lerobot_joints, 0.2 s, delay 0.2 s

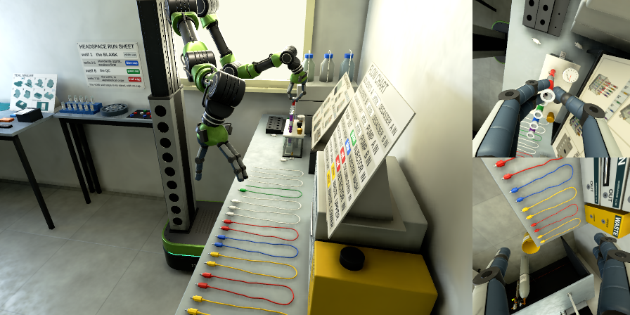R joints 65 57 40 -25 -108 -46, 342 -879 322, 17 -27 -95, 91 -33 26, 126, tips 0 -75 146, 12 74 147, -12 74 147. L joints -23 20 94 -17 -85 -152, 582 34 256, -11 -1 -99, 98 13 -11, 3, tips 0 10 145, 12 -10 147, -12 -11 146. Torso joints 825. Base. Camera 499 -1583 757, -13 87 -47, 99 13 -3
{"right_j1.pos": 65.3, "right_j2.pos": 57.3, "right_j3.pos": 40.3, "right_j4.pos": -25.5, "right_j5.pos": -108.0, "right_j6.pos": -45.7, "right_grip.pos": 100, "right_thumb_x.pos": 0.0, "right_thumb_y.pos": -74.8, "right_thumb_z.pos": 145.6, "right_index_x.pos": 11.5, "right_index_y.pos": 73.6, "right_index_z.pos": 146.7, "right_middle_x.pos": -11.5, "right_middle_y.pos": 73.6, "right_middle_z.pos": 146.7, "left_j1.pos": -22.9, "left_j2.pos": 20.2, "left_j3.pos": 94.5, "left_j4.pos": -16.8, "left_j5.pos": -85.0, "left_j6.pos": -152.5, "left_grip.pos": 3, "left_thumb_x.pos": 0.0, "left_thumb_y.pos": 9.6, "left_thumb_z.pos": 145.3, "left_index_x.pos": 11.5, "left_index_y.pos": -10.4, "left_index_z.pos": 146.7, "left_middle_x.pos": -11.5, "left_middle_y.pos": -11.3, "left_middle_z.pos": 146.2, "t1.pos": 825.3, "forward.pos": 0.0, "left.pos": 0.0, "turn_left.pos": 0.0}

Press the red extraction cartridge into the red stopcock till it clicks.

{"right_j1.pos": 65.2, "right_j2.pos": 57.4, "right_j3.pos": 40.1, "right_j4.pos": -25.5, "right_j5.pos": -107.9, "right_j6.pos": -45.6, "right_grip.pos": 100, "right_thumb_x.pos": 0.0, "right_thumb_y.pos": -74.8, "right_thumb_z.pos": 145.6, "right_index_x.pos": 11.5, "right_index_y.pos": 73.6, "right_index_z.pos": 146.8, "right_middle_x.pos": -11.5, "right_middle_y.pos": 73.6, "right_middle_z.pos": 146.8, "left_j1.pos": -23.7, "left_j2.pos": 20.5, "left_j3.pos": 93.0, "left_j4.pos": -17.1, "left_j5.pos": -83.6, "left_j6.pos": -151.7, "left_grip.pos": 0, "left_thumb_x.pos": 0.0, "left_thumb_y.pos": 3.6, "left_thumb_z.pos": 143.3, "left_index_x.pos": 11.5, "left_index_y.pos": -3.4, "left_index_z.pos": 143.7, "left_middle_x.pos": -11.5, "left_middle_y.pos": -6.3, "left_middle_z.pos": 144.2, "t1.pos": 825.3, "forward.pos": -0.1, "left.pos": -0.1, "turn_left.pos": 0.0}
